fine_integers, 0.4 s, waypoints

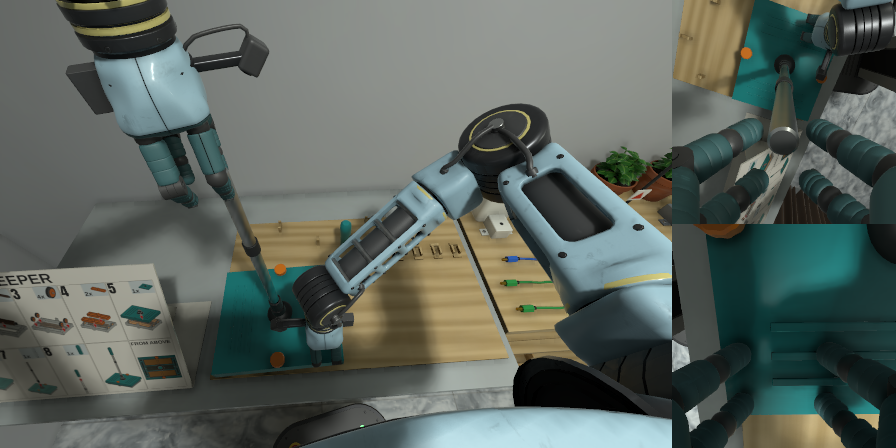R 293 -42 79, 0 0 -100, 99 -17 0, 40, tips 19 -28 131, 19 28 131, -19 28 131, -19 -28 131. L 378 59 476, 1 0 -100, -99 -13 -1, 26, tips 18 21 132, 19 -21 131, -19 -18 130, -19 18 130. Base. Camera 126 -19 686, 59 -16 -79, -26 -97 0
29337,-4172,7927,-23988,-20253,-77,3982,1868,-2800,13085,1857,2802,13090,-1857,2817,13079,-1857,-2835,13084,37755,5923,47570,-23573,20708,-57,2572,1849,2129,13155,1857,-2063,13147,-1857,-1789,13044,-1857,1805,13042,0,0,0

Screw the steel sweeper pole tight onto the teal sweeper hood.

29357,-4214,7725,-24008,-20255,-144,4028,1868,-2841,13081,1857,2817,13088,-1857,2818,13179,-1857,-2924,13132,36368,4814,47544,-30873,5984,-33,2513,1849,2073,13134,1857,-2086,13142,-1857,-1965,13064,-1857,2009,13096,3,14,-3
